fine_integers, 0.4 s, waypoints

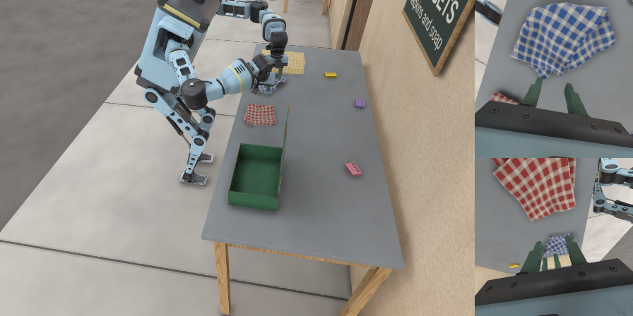R 473 -258 134, 1 51 -86, -100 2 0, 44. L 522 -82 90, -1 -4 -100, 93 35 -3, 44. Base. Camera 554 -1558 973, -11 69 -71, 99 15 0
47299,-25784,13353,-18989,19417,5181,4401,52160,-8213,9031,17788,25758,-634,4399,0,0,0

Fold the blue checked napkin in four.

47285,-25779,13329,-19009,19424,5212,4401,53533,-7899,5322,12014,28674,-1269,3399,-2,-13,1
